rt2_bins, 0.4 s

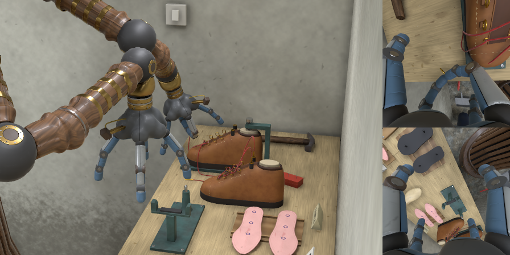R 467 -260 1074, 0 0 -100, 0 100 0, 195, tips 0 -110 179, 109 0 179, 0 109 179, -109 0 179. L 612 441 863, 32 12 -94, 34 -94 0, 0, tips 0 8 162, 118 0 175, 1 -8 162, -124 0 174. Base. Camera 549 -1652 1790, 3 92 -39, 100 -3 -1

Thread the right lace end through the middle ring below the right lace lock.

0 128 128 128 128 128 128 0 128 128 128 128 128 128 128 128 128 128 128 128 133 100 194 126 128 122 255 128 125 126 127 128 129 128 132 124 128 128 128 128 128 128
